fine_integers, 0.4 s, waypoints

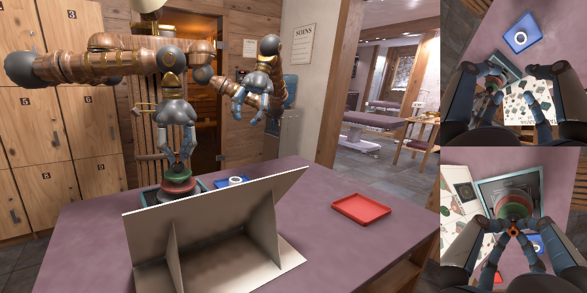R 665 -5 231, 0 0 -100, -68 73 0, 24, tips 0 -22 178, 21 1 178, 0 21 178, -22 0 178. L 576 283 318, 6 -34 -94, -16 93 -34, 72, tips 0 46 179, 46 0 179, 0 -46 179, -46 0 179. Base. Camera 1294 -85 469, -89 32 -32, 34 94 1
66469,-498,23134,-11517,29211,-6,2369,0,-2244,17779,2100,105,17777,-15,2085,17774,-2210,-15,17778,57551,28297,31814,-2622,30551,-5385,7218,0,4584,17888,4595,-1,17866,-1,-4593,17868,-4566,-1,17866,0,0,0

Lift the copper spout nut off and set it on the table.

66606,-625,23403,-21353,23030,-45,918,0,-482,16768,-481,-179,16183,-22,-445,16256,317,-85,16263,57550,28280,31824,-2618,30538,-5389,7207,0,4542,17904,4628,-1,17876,-1,-4625,17877,-4597,-1,17875,2,6,4
